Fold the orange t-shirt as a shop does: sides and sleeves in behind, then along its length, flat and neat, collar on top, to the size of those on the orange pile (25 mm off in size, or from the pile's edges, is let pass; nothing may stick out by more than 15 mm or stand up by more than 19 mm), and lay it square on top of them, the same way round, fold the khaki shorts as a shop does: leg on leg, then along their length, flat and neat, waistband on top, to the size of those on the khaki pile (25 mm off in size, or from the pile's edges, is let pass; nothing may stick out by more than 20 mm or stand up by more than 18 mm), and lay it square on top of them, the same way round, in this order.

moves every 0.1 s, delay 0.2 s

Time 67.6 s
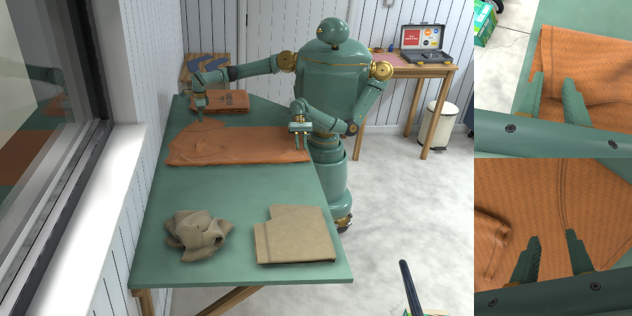C533 R452738698499600500480500598033e490699758 L579754651502569428400500497024e644742685

B496499500
B497499500
B497499500
B497499500
B497499500
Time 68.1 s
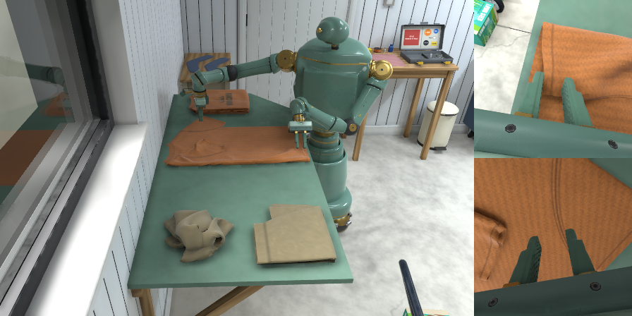C533 R452738700499600500480500598033e490699760 L579754653502569428400500497024e644742687

hold
B498499500
hold
B499499500
hold
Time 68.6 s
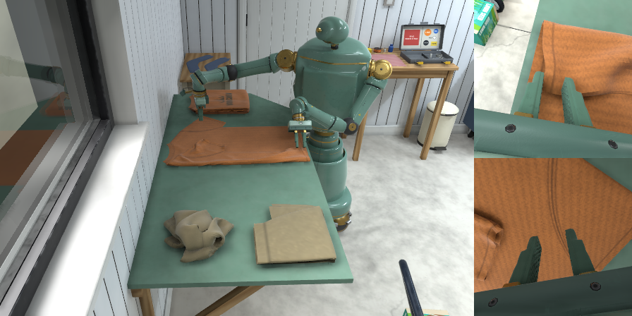C533 R452738702499600500480500598033e490699762 L578754654502569428400500497024e644742689

hold
B497499500
B488496500
B477492499
L500498503500500501500 B472490499
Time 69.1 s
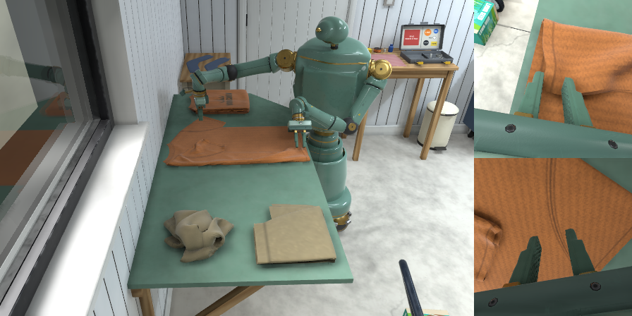C533 R451738702499600500480500598033e490699762 L578754655502569428400500497024e644742690

B475491500
B485495500
hold
hold
hold
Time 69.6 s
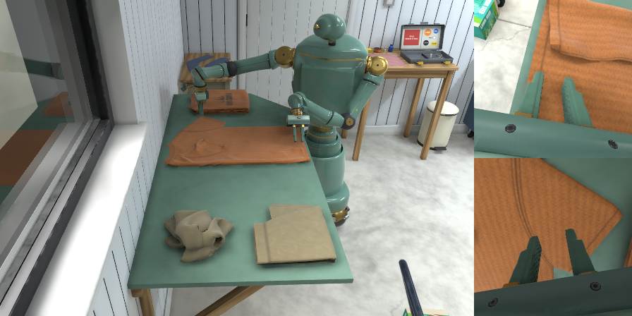C533 R451738716499600500480500598033e490699775 L578754668502569428400500497024e644742702

hold
R501502506500501500500 L499491491504500500503
R501504509 L498484483507500500500
R500502507 L499487488505500500500e495489485
L500495496e502488477
